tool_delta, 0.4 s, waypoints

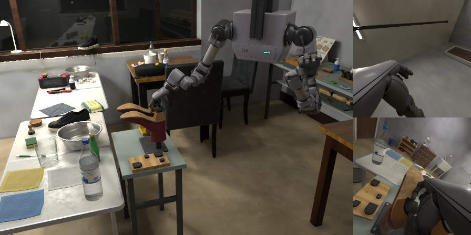R -115 703 1682, -1 100 -2, -99 -1 -13, 20, tips 15 23 106, 23 71 108, 5 45 63, -12 43 56, -28 40 51. L 466 344 1122, -22 29 -93, 30 93 22, 96, tips 15 12 123, 26 -105 124, 5 -106 125, -16 -106 122, -40 -102 103. Base. Camera 958, -1 41 91, 100 2 0

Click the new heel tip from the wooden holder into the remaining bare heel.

R501501495500500500509t500492502i500507503m500499504r500498503l500499503 L500500500 B500500500
